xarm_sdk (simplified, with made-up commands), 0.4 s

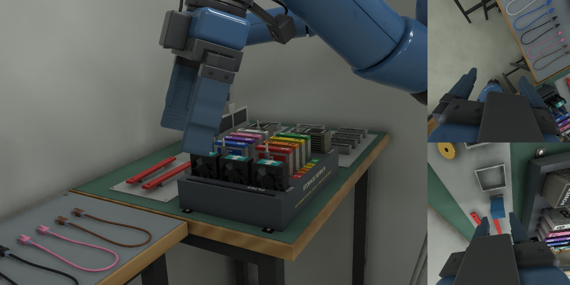R 616 53 89, 1 28 -96, -100 0 -1, 46. L 322 503 236, 22 26 -94, 77 -64 0, 94. Base. Camera 48 850 352, 54 -79 -29, -84 -55 -7
right.set_servo_cartesian([616.2, 52.9, 89.5, -179.7, 16.0, -90.0])
right.set_gripper_position(413)
left.set_servo_cartesian([321.6, 503.0, 236.2, 179.7, -19.8, 50.2])
left.set_gripper_position(850)
base.move(0.0, 0.0, 0.0)

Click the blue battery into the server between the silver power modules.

right.set_servo_cartesian([616.4, 53.0, 82.1, -179.7, 16.0, -90.0])
left.set_servo_cartesian([321.5, 503.1, 236.1, 179.7, -19.8, 50.2])
base.move(0.1, 0.1, 0.0)
